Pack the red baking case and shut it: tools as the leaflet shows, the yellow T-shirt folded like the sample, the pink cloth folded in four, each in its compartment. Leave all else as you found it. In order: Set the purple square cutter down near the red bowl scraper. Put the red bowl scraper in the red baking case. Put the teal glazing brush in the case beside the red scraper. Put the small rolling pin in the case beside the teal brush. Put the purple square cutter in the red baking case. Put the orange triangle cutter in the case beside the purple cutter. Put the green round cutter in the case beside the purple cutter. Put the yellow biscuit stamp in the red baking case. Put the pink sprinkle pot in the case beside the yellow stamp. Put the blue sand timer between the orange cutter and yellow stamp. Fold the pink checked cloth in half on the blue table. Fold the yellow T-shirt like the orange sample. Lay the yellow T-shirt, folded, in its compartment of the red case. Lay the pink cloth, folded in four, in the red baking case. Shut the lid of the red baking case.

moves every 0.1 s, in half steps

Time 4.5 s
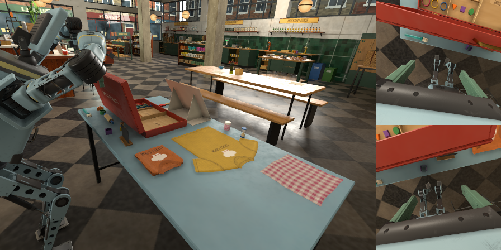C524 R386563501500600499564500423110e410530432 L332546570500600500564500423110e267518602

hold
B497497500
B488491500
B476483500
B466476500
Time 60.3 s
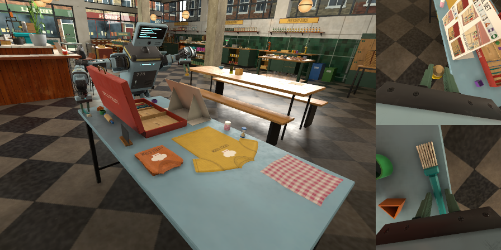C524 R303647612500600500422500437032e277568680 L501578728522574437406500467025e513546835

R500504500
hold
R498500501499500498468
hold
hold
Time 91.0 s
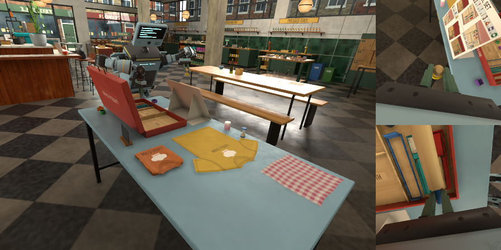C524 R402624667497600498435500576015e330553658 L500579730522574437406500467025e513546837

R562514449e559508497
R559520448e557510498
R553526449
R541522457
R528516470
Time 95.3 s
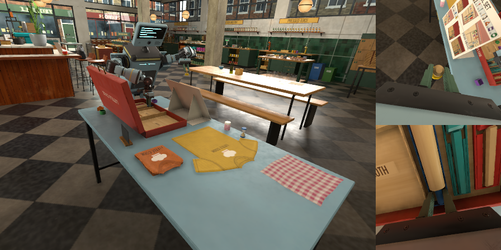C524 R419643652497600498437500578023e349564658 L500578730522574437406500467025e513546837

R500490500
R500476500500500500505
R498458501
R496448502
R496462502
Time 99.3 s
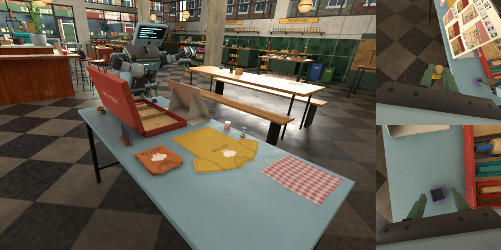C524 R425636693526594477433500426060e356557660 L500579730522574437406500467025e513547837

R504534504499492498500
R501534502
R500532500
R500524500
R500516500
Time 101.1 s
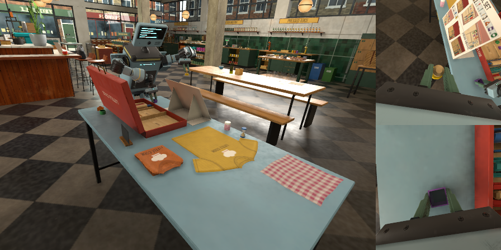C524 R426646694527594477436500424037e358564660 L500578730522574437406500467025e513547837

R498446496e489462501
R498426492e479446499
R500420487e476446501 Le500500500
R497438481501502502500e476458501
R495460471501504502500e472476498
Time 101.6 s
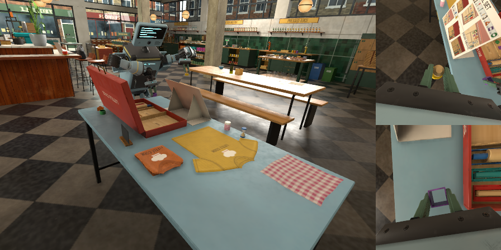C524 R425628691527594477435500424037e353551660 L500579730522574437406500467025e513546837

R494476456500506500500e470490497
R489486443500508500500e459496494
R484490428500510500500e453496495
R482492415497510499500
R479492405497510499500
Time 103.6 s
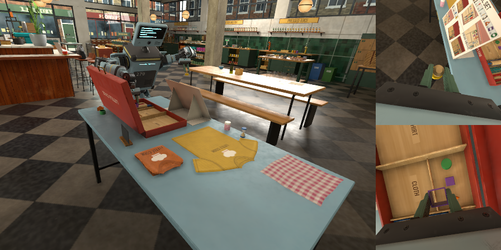C524 R403628603523594473423500436037e327560658 L500578730522574437406500467025e513546837

R479516441e517514498
R487510460e513508500
R492506479
hold
hold
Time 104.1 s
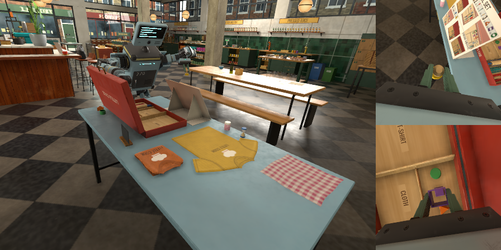C524 R399630594523594473423500436037e331562657 L500579730522574437406500467025e513546837

hold
R502508499
R502518499
R504528500
R504530500
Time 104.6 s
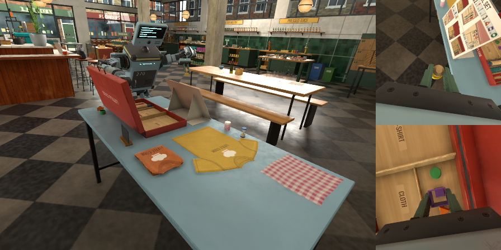C524 R400634593523594473423500436037e332564657 L500578730522574437406500467025e513546837

R503526501
R502518499
R500510500
R500504500
hold
hold
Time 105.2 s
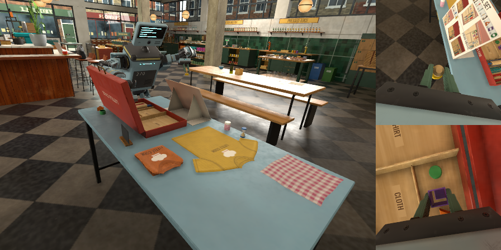C524 R400638593523594473423500436037e333566657 L500578730522574437406500467025e513546837

hold
R499504498
R499508498
R499508498
R500508500
R500508500
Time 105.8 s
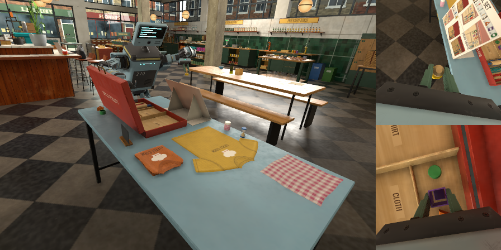C524 R400640593523594473423500436037e333567657 L500578730522574437406500467025e513546837

R500510500
R500510500
R500510500
R498508501
R498508501
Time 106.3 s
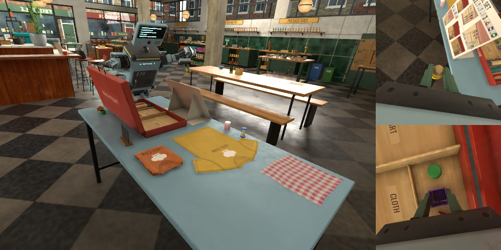C524 R400643593523593472423500436037e334568657 L500578730522574437406500467025e513546837

R498508501
R499506503
R499504503
hold
hold
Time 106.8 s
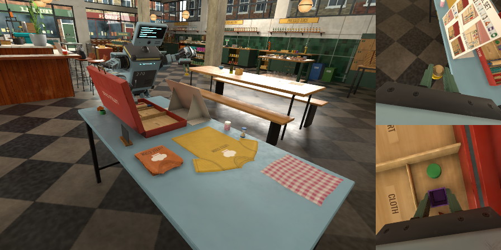C524 R400644593523593472423500436037e334569657 L500578730522574437406500467025e513546837

hold
R500502500
R500502500500500500510
R500502500500500500509
hold
hold
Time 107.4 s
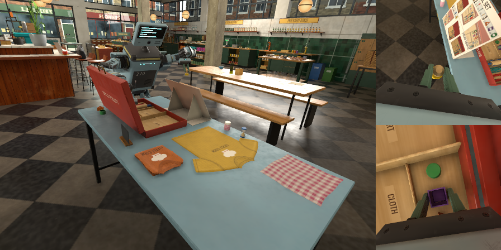C524 R400644593523593473423500436046e334569657 L500578730522574437406500467025e513546837

R501498502
R497488504
R494474505500500500507
R490456512
R485444519e463462503
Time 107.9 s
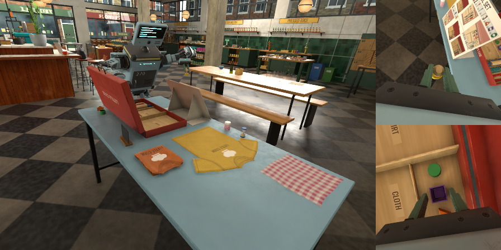C524 R399639595523593472423500436053e330566657 L500578730522574437406500467025e513546837

R480446528
R478454531
R488472520
R496492506500500500503
hold
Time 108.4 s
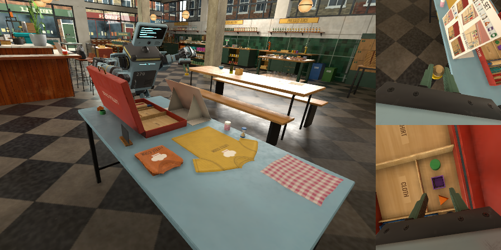C524 R395629600523593472423500436055e322560658 L500578730522574437406500467025e513546837

R500502500
hold
hold
hold
R494496519501500502500
R485490541503498501500
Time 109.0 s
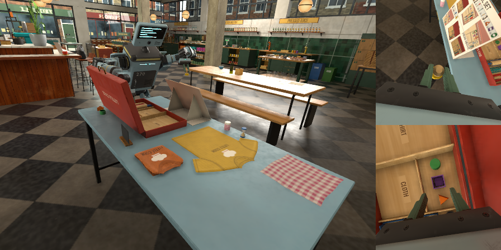C524 R395629602522593472423500436056e321560659 L500579730522574437406500467025e513546837

R475484562503498501500
R468482574504498503503e443484515 Le500500500
R463484577504496504500e443484520
R459488574504496504500
R454492573505496502500
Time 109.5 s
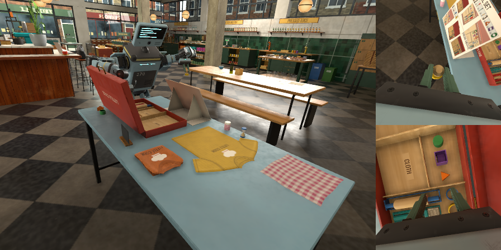C524 R386625621521595475425499434059e305557663 L500579730522574437406500467025e513547837

R447496569505496502503
R440498568504496503500
R435500566504494503500
R432502565504494503500
R427502564504494503500
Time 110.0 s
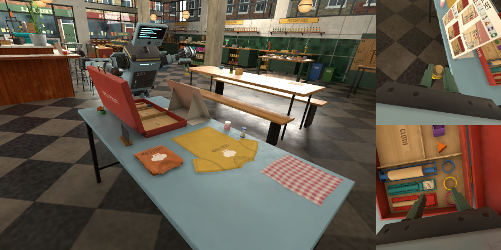C524 R369624640520596479428500431062e286563674 L500578730522574437405500467025e513547837

R426500557504494503500
R428500552504494503504
R430500544504492503500
R432502534502492504500
R432504521499494498500e452536573
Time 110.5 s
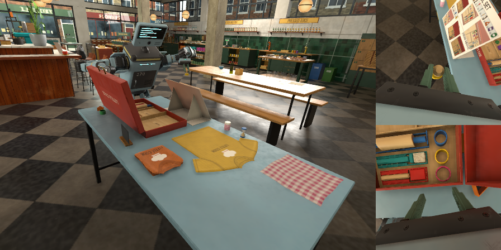C524 R350624653520596482433500426066e268570691 L500578730522574437405500467025e513547837

R428506505495492494500e450546588
R420510489493492490500e457548593
R416516475493492490500e467536586
R421520463491492491500e480526566
R433520451491490491500e487518545
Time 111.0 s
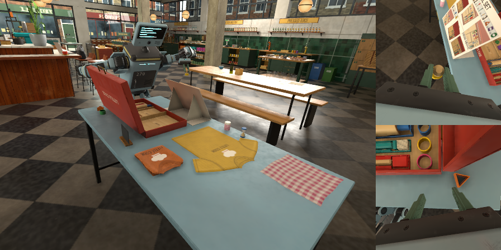C524 R329627649530593478439501421066e258581714 L500578730522574437405500467025e513546837

R445522440491492491500e496510518
R456524435493492490500e503508496
R471522443495494494500e504504487
R483514457496496496500e505502484
R494506479
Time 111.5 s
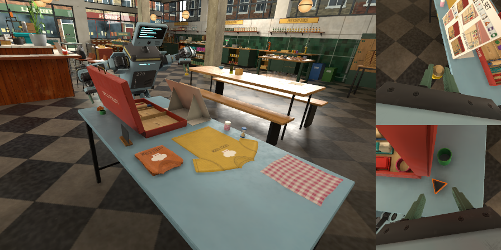C524 R319633635538589475444501417066e258583714 L500578730522574437406500467025e513546837

hold
R500500500
hold
R500502500
R505510497
R510518493498500501496
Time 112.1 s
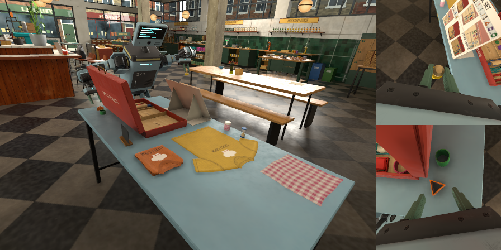C524 R319633633539589474444500417066e259583713 L500578730522574437406500467025e513546837

R513526489
R515534486499500498497
R518538487
R516536487e507478474
R513528491
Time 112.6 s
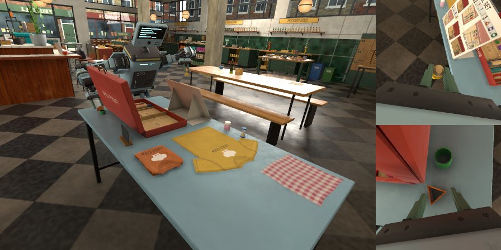C524 R323642630539588474444500417059e260580707 L500578730522574437406500467025e513546837

R509520496
R504510498
hold
R500500500
R500500500498500501468
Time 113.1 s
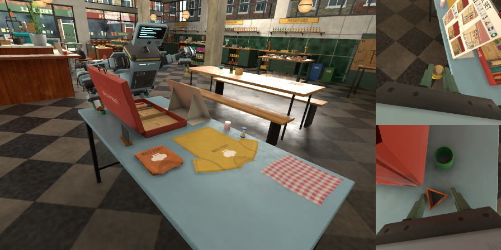C524 R324646629539588474444500417059e261578705 L500578730522574437406500467025e513546837

hold
hold
hold
hold
hold
R491482509
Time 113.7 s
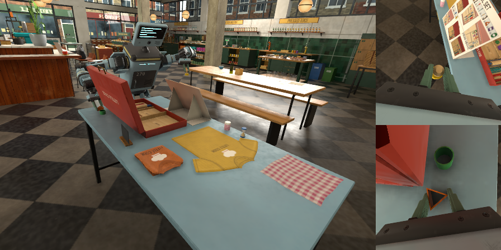C524 R324645629539588473444499417043e261578705 L500578730522574437406500467025e513546837

R481462521502500499500
R473448531503500501500
R475442539503502501500e484510548
R490446552504504504500e487510545
R508454565509508509500e488500535
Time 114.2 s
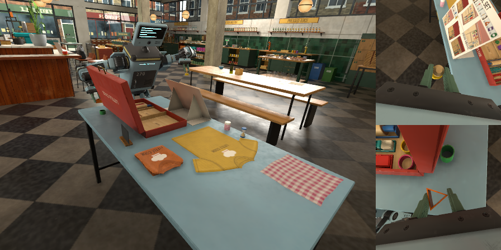C524 R319631640536590474442500418043e257581717 L500578730522574437406500467025e513546837

R527464572510510511500e492490520
R546472569509510509500e498490501
R566478556508510507500e508490471
R581482537505510506500e514482444
R591486521504510504500e529474416
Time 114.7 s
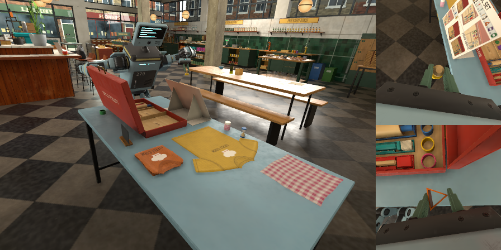C524 R335624655526594477434500425043e258577713 L500579730522574437406500467025e513546837

R597490510504510504500e541472399
R588492492504510503500
R572496475503508501500
R562496458498508496500
R558498446492506493500
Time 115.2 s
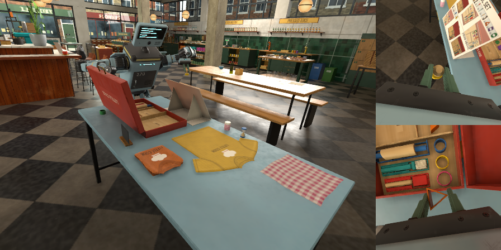C524 R356623649523594476428500431043e270569688 L500578730522574437406500467025e513547837

R556500438489506492500
R560502432491506491500
R562502428492506493500e554478448
R562502428490504494500e557476449
R560502427489504492500e556480456
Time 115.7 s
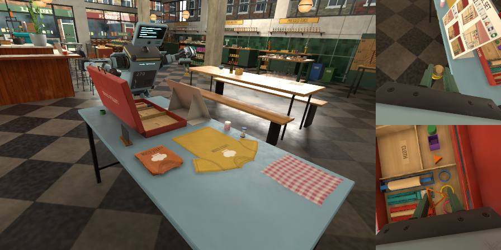C524 R372623632527591468425500434043e285564674 L500578730522574437406500467025e513546837

R556504429491504491500e557486462
R551510432494504496500
R545520430497502499500
R540528428
R534532429
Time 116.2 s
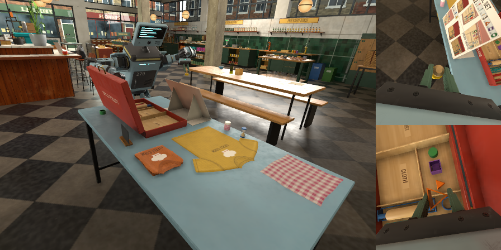C524 R386629610530589464423500436043e302562664 L500578730522574437406500467025e513546837

R526528445
R514520462e534502487
R505510479
hold
hold
hold
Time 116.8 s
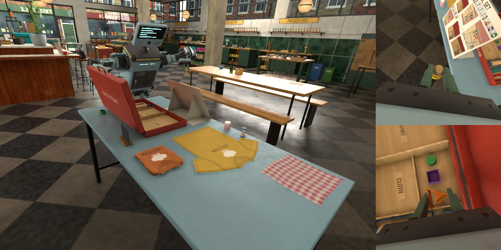C524 R389632603530588464423500436043e310563661 L500578730522574437406500467025e513546837

R500508500
R499518498
R501526497498498501500
R502532499
R502526499
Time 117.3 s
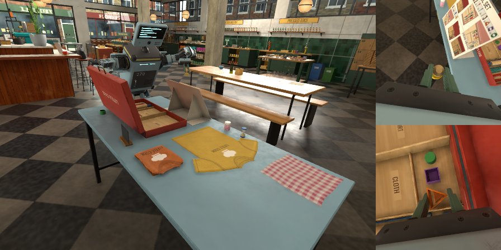C524 R390637603530588463423499436043e311565661 L500578730522574437406500467025e513546837

R499518498
hold
R500502500
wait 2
R500502500
R501506502
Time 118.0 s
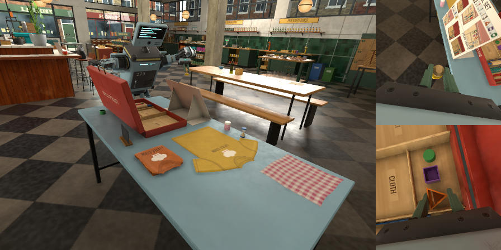C524 R390640603530588463423499436043e312566660 L500578730522574437406500467025e513546837

R503508501
R502510499
R500510500
R500500500
hold
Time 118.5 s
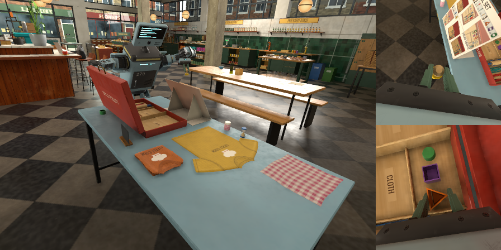C524 R390642603530588463423499436043e312566660 L500578730522574437406500467025e513546837

hold
R501498502
hold
R500500500
hold
R498500501
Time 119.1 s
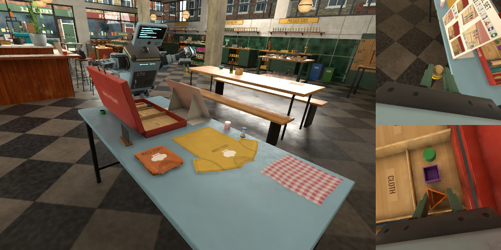C524 R390641603530588463423499436043e312566660 L500578730522574437406500467025e513546837

hold
R497502499
R497506499
R498508501
R500508500
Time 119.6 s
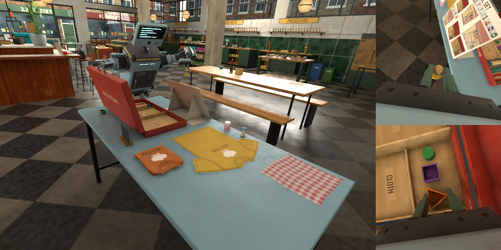C524 R389642603530588463423499436043e312567660 L500578730522574437406500467025e513546837

R500506500
R500506500
R500506500
R500506500
R500506500
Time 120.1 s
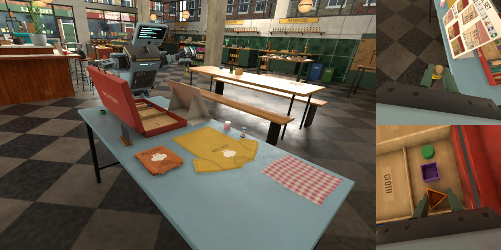C524 R389644603530588463423499436043e312567660 L500578730522574437406500467025e513546837

R500508500
hold
R500500500
hold
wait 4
R500500500500500500510
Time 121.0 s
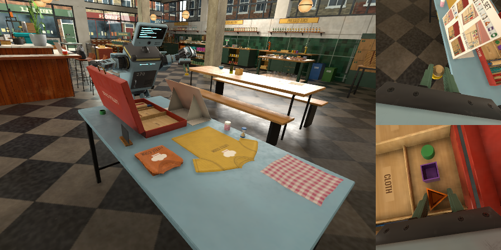C524 R389644603530588463423499436043e312567660 L500578730522574437406500467025e513546837

R500500500500500500509
hold
hold
R500496500
R497484504
R494468510500500500503
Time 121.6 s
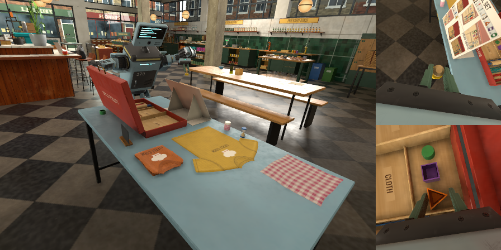C524 R389642603530588463423499436052e312567660 L500578730522574437406500467025e513546837

R488450517
R486442530500500500506
R484448544
R487464540
R493482521500500500500
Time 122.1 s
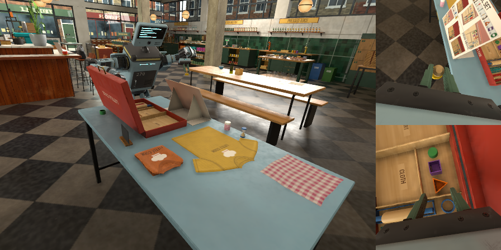C524 R386630611530588463423499436058e302563664 L500578730522574437405500467025e513546837

hold
hold
hold
R492496520501498502500
R482490540504498503500
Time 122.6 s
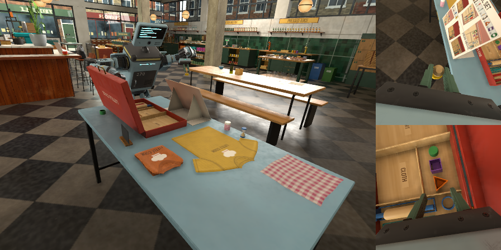C524 R385629614529588463424498435058e301563665 L500579730522574437406500467025e513546837

R471484559505496502500
R460484572506494504503e449496528
R454486573507494505500
R450490570507494505500
R447494569507494505500
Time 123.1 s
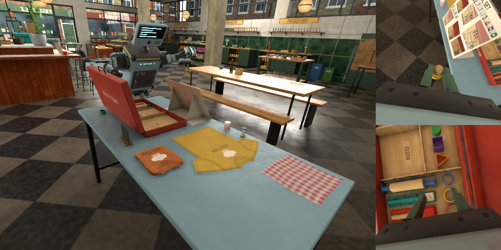C524 R374624632528591469427499432061e287563673 L500579730522574437405500467025e513546837

R446496567507494505500
R441498565506490504500
R435502562504486504500
R426504557504484504500e436530577
R423506552504484503500e435534584
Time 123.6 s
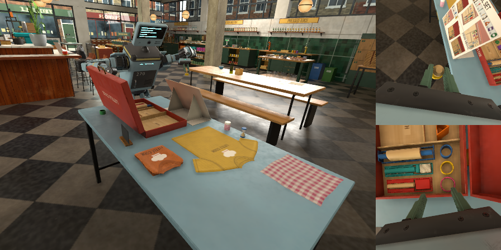C524 R357624650527593476435500424061e270569689 L500579730522574437405500467025e513546837

R426506539503484501500e447530582
R429506524501484502500e458522577
R433506505499480498500e465524573
R434506488497476495503e473522567
R427508474496474493500e479518560
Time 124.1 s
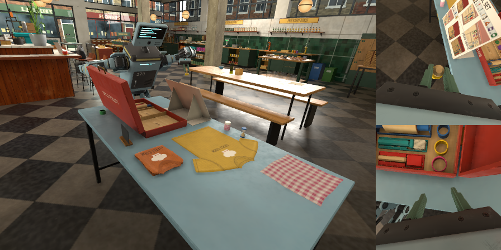C524 R340625655532593481448500415061e258576710 L500578730522574437406500467025e513547837

R422506465496472491500e485516550
R424506460496472491500e493514530
R429508457496474491500e499512512
R441508454496474491500e504508491
R454506449498472492500e509504473
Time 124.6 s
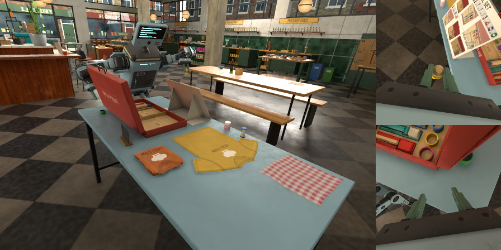C524 R318627644546588488474501404064e257580717 L500579730522574437406500467025e513546837

R469506437498472492500
R481508427498472492500
R494508422498472492500
R506506423498472492500
R520508432498474492500
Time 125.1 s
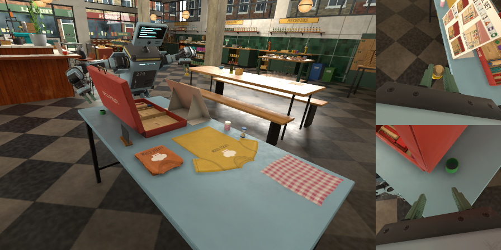C524 R315629624555583502501501400064e265575697 L500578730522574437406500467025e513546837

R533512441499476494500
R547516447498480496500
R558518451498482496500e573474423
R554518464501484497500e564492441 Le502504499
R542514477501490497500
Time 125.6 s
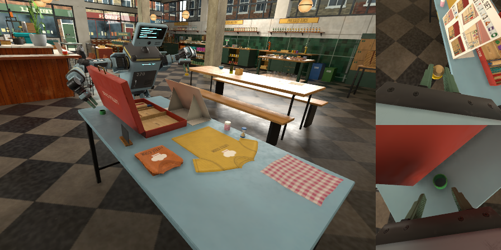C524 R326633611558580512519500402064e282567676 L500579730522574437406500467025e513547837

R524510490
hold
hold
hold
hold
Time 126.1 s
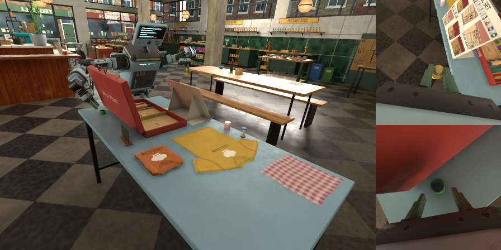C524 R330634609559580513522500402064e285567674 L500578730522574437406500467025e513547837

R503504501
R507506501500498500500
R508508503
R508508503
R505508502
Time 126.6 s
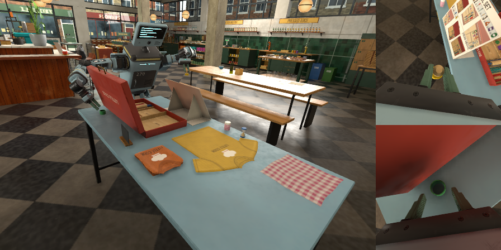C524 R332636610559580514523500403064e286568673 L500578730522574437406500467025e513547837

R505508502500500500497
R508508503
R508508503
R507508501
R507508501498500501500
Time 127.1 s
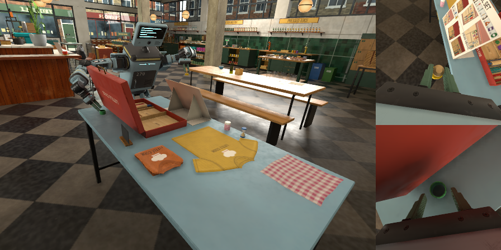C524 R334638610559580514523500403061e286568673 L500578730522574437406500467025e513547837

R508510503
R506510504
R505508502
R507508501500500500497
R507508501
